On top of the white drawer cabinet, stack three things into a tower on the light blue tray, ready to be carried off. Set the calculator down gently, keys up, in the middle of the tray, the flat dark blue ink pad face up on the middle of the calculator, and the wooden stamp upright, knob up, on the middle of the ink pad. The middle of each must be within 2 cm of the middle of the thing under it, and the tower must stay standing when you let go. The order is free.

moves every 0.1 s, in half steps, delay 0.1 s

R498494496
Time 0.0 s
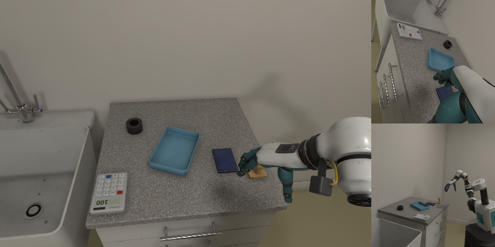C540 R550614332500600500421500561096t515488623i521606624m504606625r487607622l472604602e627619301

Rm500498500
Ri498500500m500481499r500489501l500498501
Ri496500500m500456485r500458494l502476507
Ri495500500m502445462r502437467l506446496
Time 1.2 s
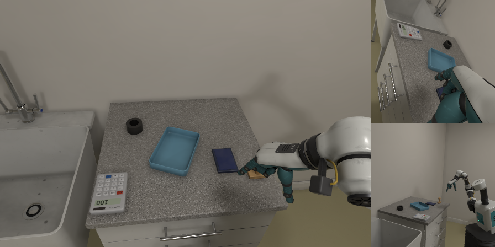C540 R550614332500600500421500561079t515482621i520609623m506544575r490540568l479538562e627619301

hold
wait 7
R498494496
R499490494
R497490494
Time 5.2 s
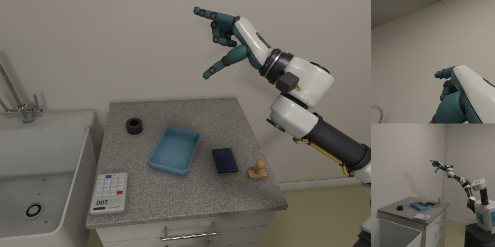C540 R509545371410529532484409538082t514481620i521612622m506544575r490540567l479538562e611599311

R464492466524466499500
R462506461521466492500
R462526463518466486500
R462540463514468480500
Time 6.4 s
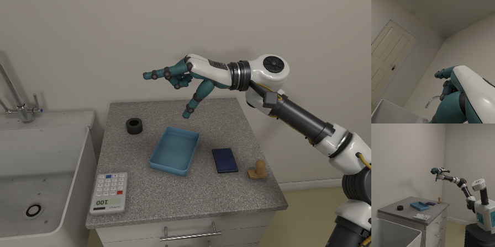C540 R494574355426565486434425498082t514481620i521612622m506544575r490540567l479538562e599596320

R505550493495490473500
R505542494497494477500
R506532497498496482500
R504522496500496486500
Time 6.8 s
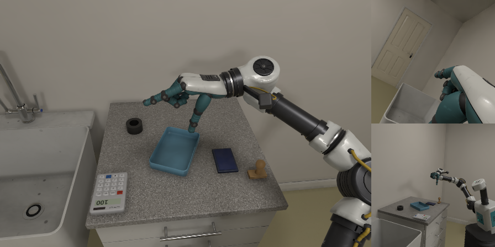C540 R495585354439577480422437496082t514481620i521612622m506544575r490540567l479538562e597596321

R504512496499498490500
hold
hold
hold
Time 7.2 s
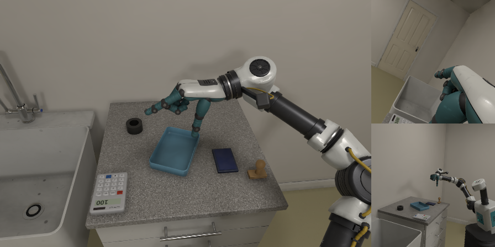C540 R496588354444580478419442496082t514481620i521612622m506544575r490540567l479538562e596596321

hold
hold
R500498496
hold
R500498496
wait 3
R500498498
hold
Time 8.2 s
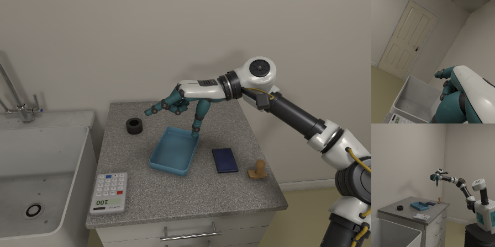C540 R496588354444580478419442496082t514481620i521612622m506544575r490540567l479538562e597596321

Re503500506
R500498496
Re507494507
Re507492509
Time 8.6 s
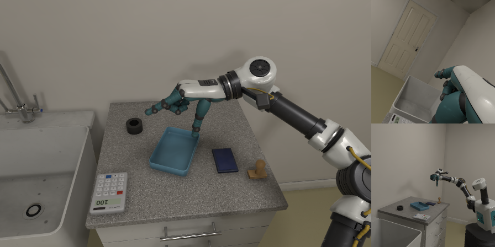C540 R496589354444580478419442496082t514481620i521612622m506544575r490540567l479538562e597595322

Re511488507
Re509490509
R498500498e511488509
Re511488509
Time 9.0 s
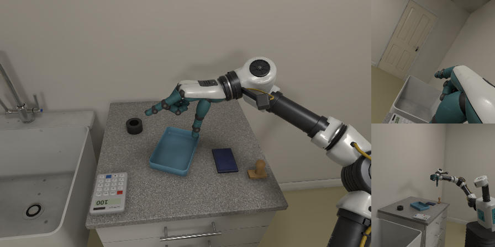C540 R496588354444580478419442496082t514481620i521612622m506544575r490540567l479538562e600592323

Re513486510
Re513486510
Re513482510
Re513482510
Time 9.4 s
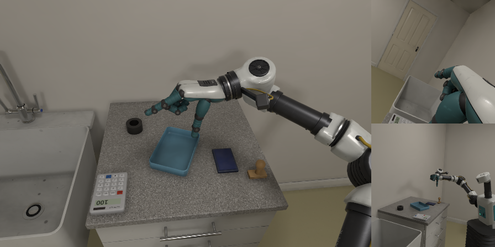C540 R496588354444580478419442496082t514481620i521612622m506544575r490540567l479538562e602588324

Re513482510
R500498496e511482507
Re511482507
Re511480507
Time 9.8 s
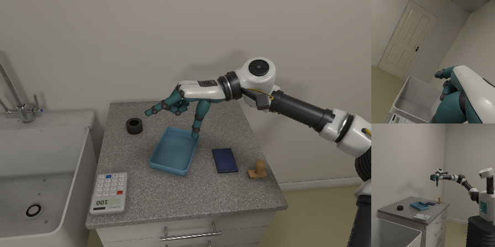C540 R496588354444580478419442496082t514481620i521612622m506544575r490540567l479538562e605584325

Re509478507
Re509480505
Re507480505
Re507480505
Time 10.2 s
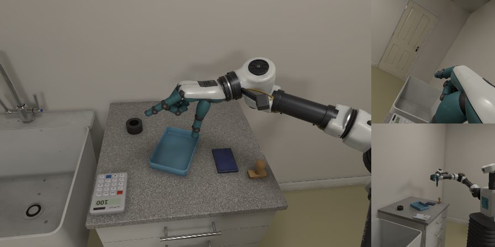C540 R496588354444580478419442496082t514481620i521612622m506544575r490540567l479538562e607579326

Re507478505
Re508476503
Re508476503
Re506476503
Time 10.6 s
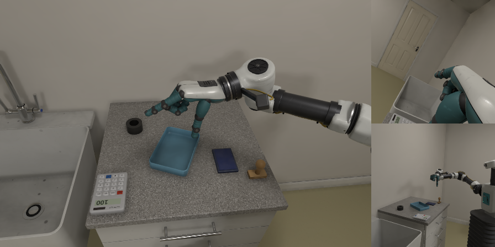C540 R496588354444580478419442496082t514481620i521612622m506544575r490540567l479538562e608573327

Re506476503
R500496496e506476503
Re504474502
Re504470502
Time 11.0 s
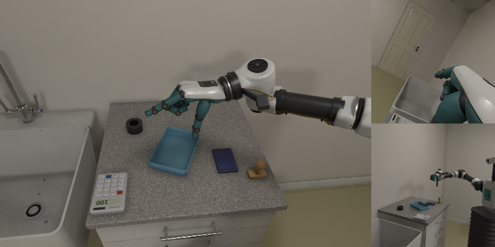C540 R496588354444580478419442496082t514481620i521612622m506544575r490540567l479538562e609567327

Re502468502
Re502466502
Re502468502
Re500474502
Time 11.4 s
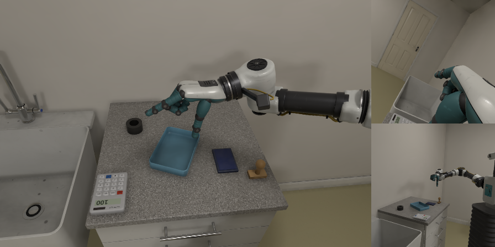C540 R496588354444580478419442496082t514481620i521612622m506544575r490540567l479538562e609560327

R498496498e500480502
Re500482502
Re500482502
Re500484502
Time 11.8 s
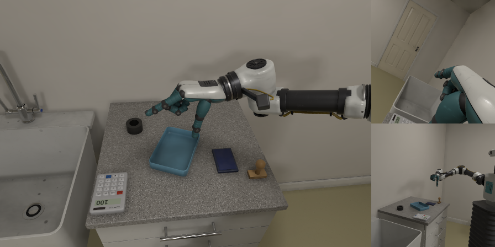C540 R496588354444580478419442496082t514481620i521612622m506544575r490540567l479538562e609555328

Re500488502
hold
Re500494500
hold
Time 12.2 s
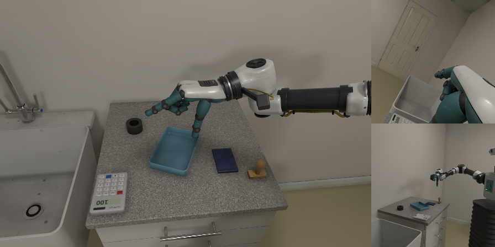C540 R496588354444580478419442496082t514481620i521612622m506544575r490540567l479538562e609553328

hold
hold
hold
hold
R500494498
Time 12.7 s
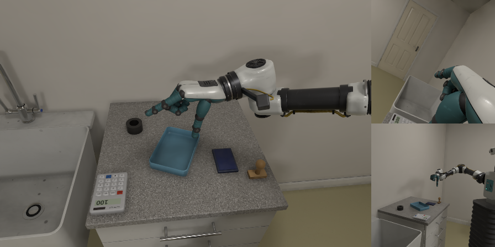C540 R496588354444580478419442496082t514481620i521612622m506544575r490540567l479538562e609552328

hold
R504494500502500502500
R506492503506498503500
R511492505508498503500
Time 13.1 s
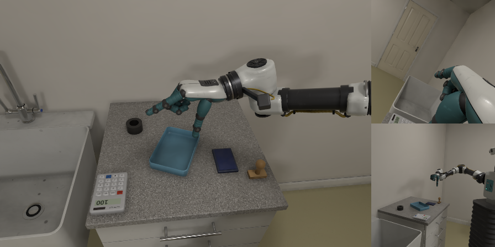C540 R497588355443580479419441494082t514481620i521612622m506544575r490540567l479538562e609554328

R513492508508500503500
R517492510507500505500
R519494512509498505500
R522498515513498506500
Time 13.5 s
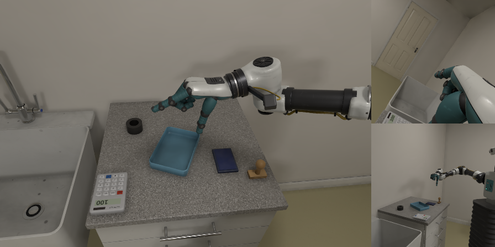C540 R500587357441579484421439490082t514481620i521612622m506544575r490540567l479538562e612559327

R524502515514500504500
R524506517514502504500
R524510521514502504500
R522516523514502502500
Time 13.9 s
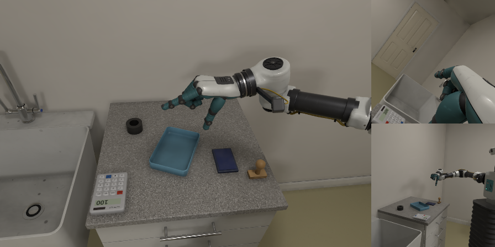C540 R505589362439579492423438485082t514481620i521612622m506544575r490540567l479538562e616571326

R520524522514502500500
R515532524514504498500e495572493
R511540525512504497500e487578492
R505546525513506495500
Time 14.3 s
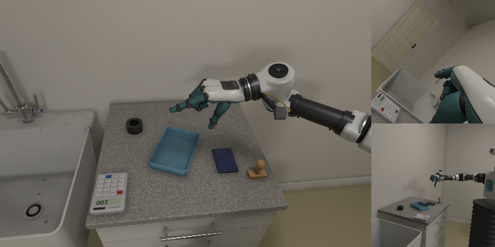C540 R509596368439579502422440481082t514481620i521612622m506544575r490540567l479538562e615584325

R499554526511506493500
R491558525509506491500
R479564524505508491500
R471566521503508488500
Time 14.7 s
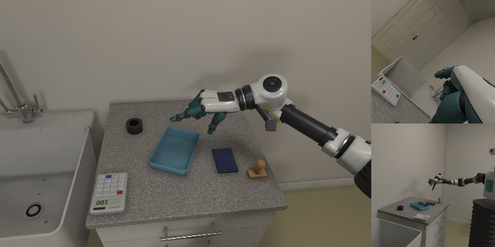C540 R508607373443582509419445481082t514481620i521612622m506544575r490540567l479538562e610597325

R462568516502508486500
R452570513502506486500
R445568508500506484500
R437564501498506484500
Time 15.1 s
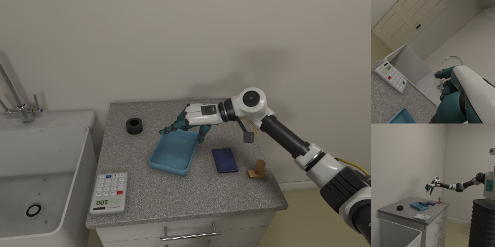C540 R498624377452587512412454485082t514481620i521612622m506544575r490540567l479538562e592614324

R432560496498506482500
R427556490498504482500
R423548483496502481500
R420542477496502481500
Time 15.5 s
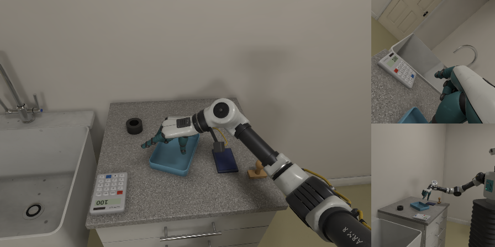C540 R484637376464593510407465489082t514481620i521612622m506544575r490540567l479538562e574621322

R419536472496502479500
R419528468498500480500
R424520465498500482500
R428514463498500482500
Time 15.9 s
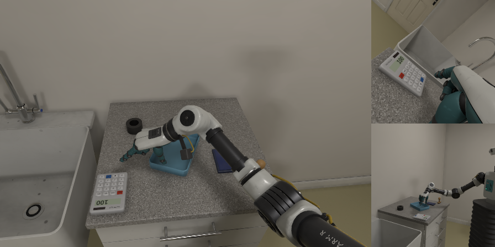C540 R468644370478597508403478490082t514481620i521612622m506544575r490540567l479538562e556622320

R432510462500498484500
R436504462500498484500
R446500464502498486500
R450494464502498486500
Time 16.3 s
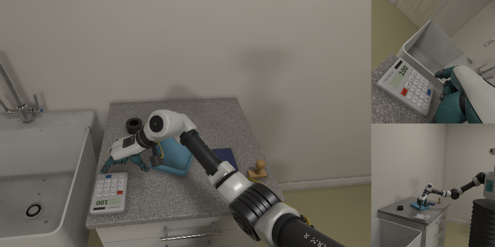C540 R455646363489599507401490488082t514481620i521612622m506544575r490540567l479538562e541619317

R458494467501498488500
R465494472501500490500
R472494477503500492500
R480492482503500494500
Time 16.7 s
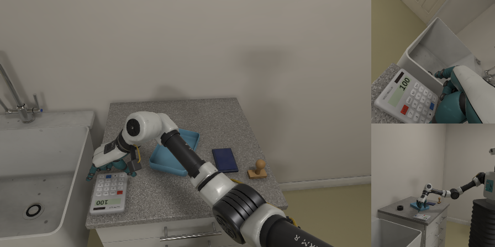C540 R447646358497600508401498488082t514481620i521612622m506544575r490540567l479538562e533617314

R486494484500498496500
R493496489
R496496496500500498500
hold
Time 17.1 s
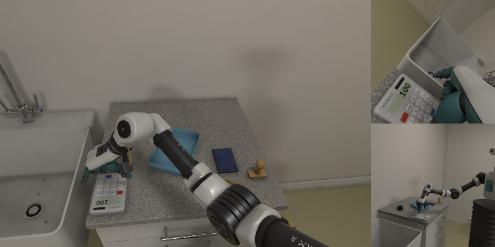C540 R445646356499600508401500487082t514481620i521612622m506544575r490540567l479538562e531616313

hold
hold
R501530494
R501562494
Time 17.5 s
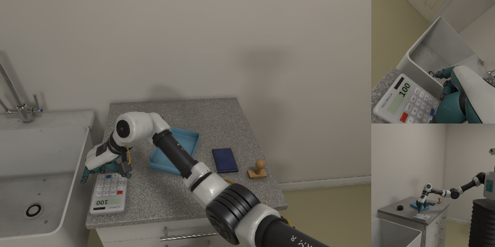C540 R445647356499600508401500487082t514481620i521612622m506544575r490540567l479538562e531616313

R501574494
R500556498
R500540498
R500526498
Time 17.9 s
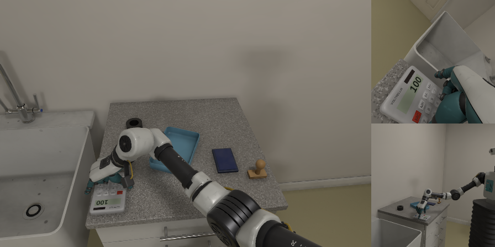C540 R445661356499600508401500487082t514481620i521612622m506544575r490540567l479538562e531619311

hold
R502502496
hold
hold
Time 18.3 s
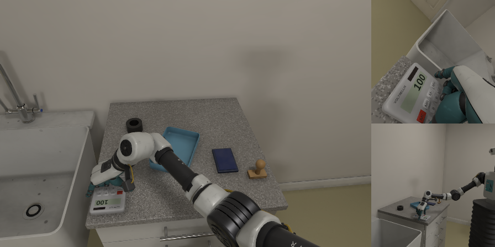C540 R445663356499600508401500487082t514481620i521612622m506544575r490540567l479538562e532619311

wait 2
Rt501512504i494489503r500500499l500501498
Rt501518504i494482503
Rt500518503i495486502
R500496498t501511504i499495501m500500499r500500499l500500499
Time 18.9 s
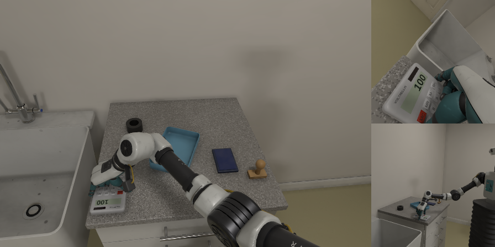C540 R445663356499600508401500487072t514487621i516602624m506544575r490540567l479539560e532619311

Rt501523507i501482505m500500497r500500497l500500497
Rt501536506i502465505l501500497
Rt500538504i502460504m500500497r500500497
Rt499540503i501459503m500500497r500500497l501501497
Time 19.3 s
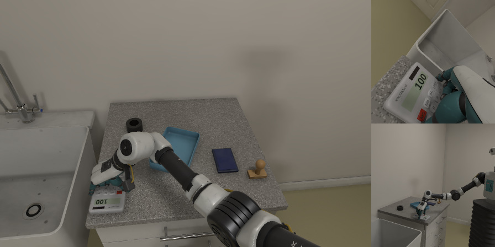C540 R445662356499600508401501487069t515490624i516603625m506544572r490540564l479539558e531619311

Rm500500497
Rm500500497r500500497l500500498
Ri501461503m500500497r500500497l500500498
hold
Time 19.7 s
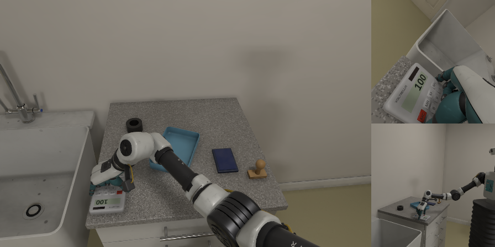C540 R445662356499600508401500487068t514491624i516603625m506544568r490540560l479540555e532619311

Rm500500497r500501497l500501498
hold
Rm500500497l500501498
hold
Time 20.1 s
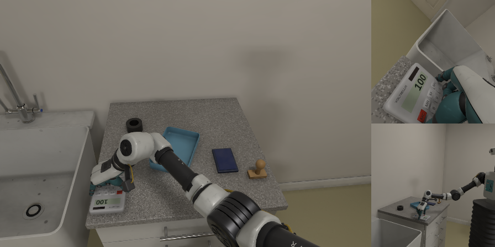C540 R445662356499600508401500488068t514491624i516603625m506544564r490541557l478541552e532619311

Rt499540503m500501498r500501499l500501499
hold
R502488498
R502470498502500502500i501460503r499502499
R513452510502504502500
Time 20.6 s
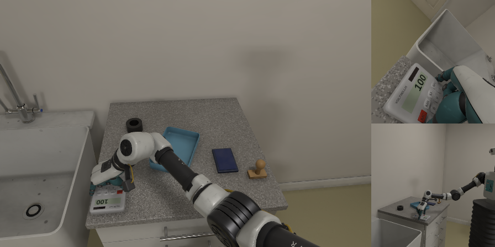C540 R446662356500600508401501488068t512491624i517603625m506545563r490542556l478542551e532619311

R535442528500510500500
R557446549500514500500t503540503
R572458561500516500500
R579472568500518500500
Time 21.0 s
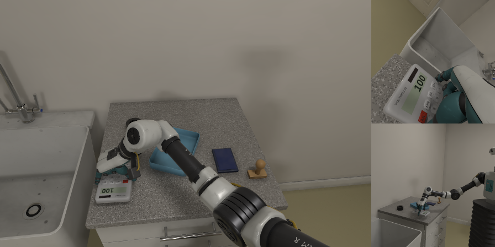C540 R454652363499600509400500495069t511490624i517602625m506545563r489543556l478542551e539618316

R581480570500518500500
R579486569500520500500
R581490570500520500500
R581492568500520500500
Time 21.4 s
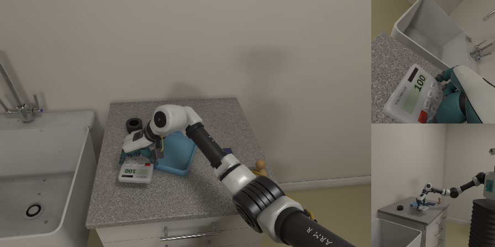C540 R470649378500600509400500509068t512491624i517602625m506545563r489543556l478542551e550616323

R583494570500520500500t504540503
R579494568500518500500
R575496565500516498500
R562500554502512500500
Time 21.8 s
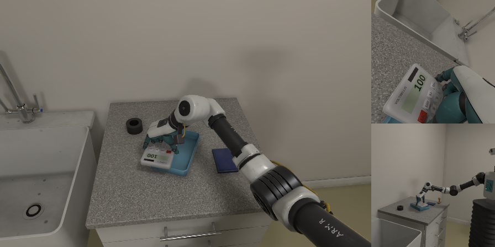C540 R487649393501600508402500522069t513490624i517602625m506545563r489543556l478542551e559612327

R548506538502508500500
R532506522500506500500
R515500510
hold
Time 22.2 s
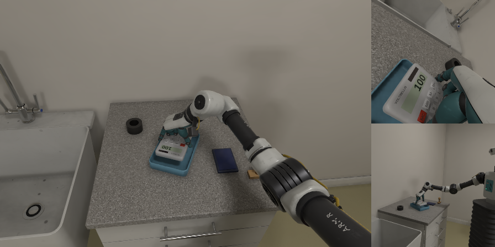C540 R496650401502600508404500527069t513490624i517602625m506545563r489543556l478542551e562610329

R498496496502500498500
hold
hold
R501512494
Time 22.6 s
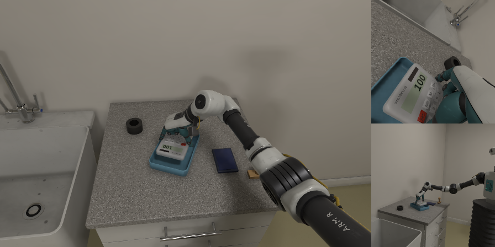C540 R496650401502600508404500528069t513490624i517602625m506545563r489543556l478542551e562610329

R501530494498500502500
R501538494
R499530494
R499522494
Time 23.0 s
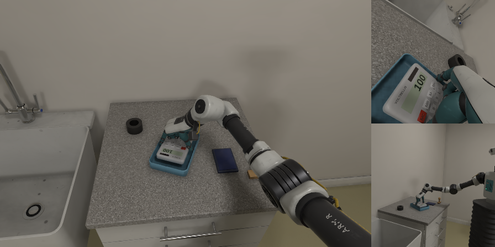C540 R496657401502600507404500528069t513490624i517602625m506545563r489543556l478542551e561611328

R500516496
R500510496
R500504496
R500502496
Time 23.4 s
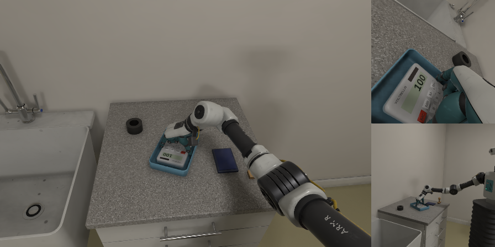C540 R495661401502600507404500528069t513490624i517602625m506545563r489543556l478542551e561612327

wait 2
Rt502529504i500470504
Rt501510502i500490502
Rt500499500i500501500
Rt500498499i500503499
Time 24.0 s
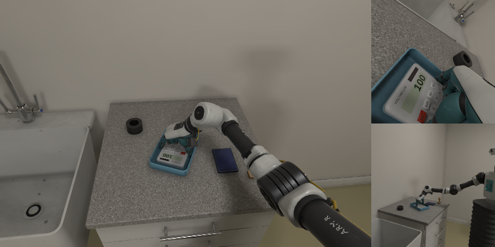C540 R495661401502600507404500528070t514489623i517603625m506545563r489543556l478542551e561612327

Rt500499500
hold
hold
hold
R500474496t500501500
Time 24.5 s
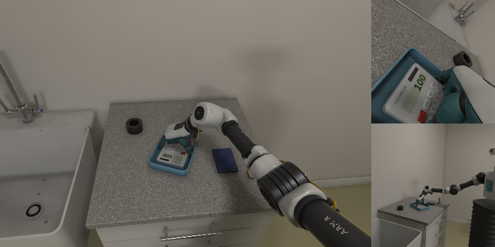C540 R495661401502600507404500528073t514487623i517605624m506545563r489543556l478542551e561612327

R505452494500498500500
R527436493500494500500
R556440486500488500500i500501500m500500501
R589458482500480500500m500499503r500499502l500499501
